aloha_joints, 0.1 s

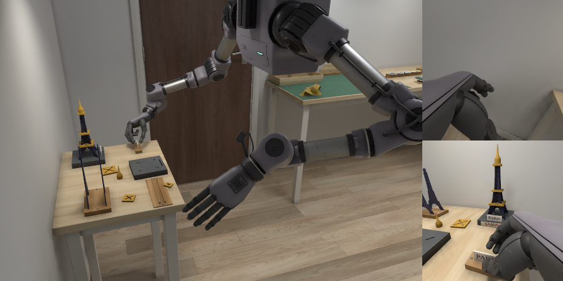R joints -4 43 72 108 -46 -37, 433 -437 42, 12 63 -77, 99 0 15, 18, tips 15 30 125, 22 63 125, 5 63 125, -11 40 66, -27 37 60. L joints -47 47 131 -6 -32 102, 348 331 192, 37 -53 -77, -82 -58 0, 96, tips 15 12 123, 26 -105 124, 5 -106 125, -16 -106 122, -40 -102 103. Torso joints 639. Base. Camera 557 1052 700, -28 -87 -41, -95 31 -1
[-0.814, 0.812, 2.278, -0.108, -0.554, 1.788, 1.00, 0.015, 0.012, 0.123, 0.026, -0.105, 0.124, 0.005, -0.106, 0.125, -0.016, -0.106, 0.122, -0.040, -0.102, 0.103, -0.070, 0.759, 1.256, 1.888, -0.806, -0.643, 0.19, 0.015, 0.030, 0.125, 0.022, 0.063, 0.125, 0.005, 0.063, 0.125, -0.011, 0.040, 0.066, -0.027, 0.037, 0.060, 0.639, 0.000, 0.000, 0.000]

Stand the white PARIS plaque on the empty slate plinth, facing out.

[-0.814, 0.811, 2.278, -0.107, -0.554, 1.786, 1.00, 0.015, 0.012, 0.123, 0.026, -0.105, 0.124, 0.005, -0.106, 0.125, -0.016, -0.106, 0.122, -0.040, -0.102, 0.103, -0.068, 0.742, 1.252, 1.873, -0.802, -0.648, 0.19, 0.015, 0.030, 0.125, 0.022, 0.063, 0.126, 0.005, 0.064, 0.125, -0.011, 0.040, 0.065, -0.027, 0.037, 0.060, 0.639, 0.000, 0.000, 0.000]
